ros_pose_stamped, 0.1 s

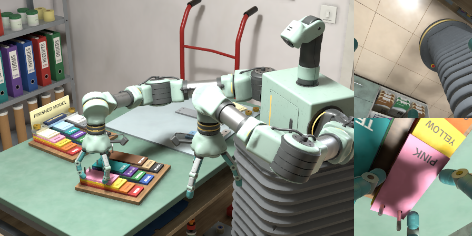R 642 -245 899, 6 8 -100, 70 71 10, 75, tips 0 -47 147, 39 23 147, -39 22 147. L 427 150 1050, 0 0 -100, 0 -100 0, 142, tips 0 82 147, 71 -41 147, -71 -41 147. Base. Camera 976 1303 1840, -33 -84 -43, -93 38 -1
right_pose: {position: {x: 0.6422, y: -0.2445, z: 0.8990}, orientation: {x: 0.379, y: 0.924, z: 0.048, w: 0.015}}
right_gripper: {position: 0.0753}
right_thumb: {thumb_x: 0.0000, thumb_y: -0.0469, thumb_z: 0.1466}
right_index: {index_x: 0.0391, index_y: 0.0227, index_z: 0.1465}
right_middle: {middle_x: -0.0389, middle_y: 0.0225, middle_z: 0.1466}
left_pose: {position: {x: 0.4273, y: 0.1502, z: 1.0496}, orientation: {x: -1.000, y: 0.000, z: 0.001, w: 0.000}}
left_gripper: {position: 0.1421}
left_thumb: {thumb_x: 0.0000, thumb_y: 0.0820, thumb_z: 0.1466}
left_index: {index_x: 0.0711, index_y: -0.0410, index_z: 0.1465}
left_middle: {middle_x: -0.0711, middle_y: -0.0410, middle_z: 0.1465}
base: {forward: 0.0000, left: 0.0000, turn_left: 0.000}

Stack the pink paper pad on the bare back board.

right_pose: {position: {x: 0.6423, y: -0.2443, z: 0.8991}, orientation: {x: 0.379, y: 0.924, z: 0.047, w: 0.015}}
right_gripper: {position: 0.0803}
right_thumb: {thumb_x: 0.0000, thumb_y: -0.0476, thumb_z: 0.1465}
right_index: {index_x: 0.0421, index_y: 0.0236, index_z: 0.1465}
right_middle: {middle_x: -0.0419, middle_y: 0.0235, middle_z: 0.1466}
left_pose: {position: {x: 0.4275, y: 0.1503, z: 1.0495}, orientation: {x: -1.000, y: 0.000, z: 0.001, w: 0.001}}
base: {forward: 0.0002, left: 0.0000, turn_left: 0.000}
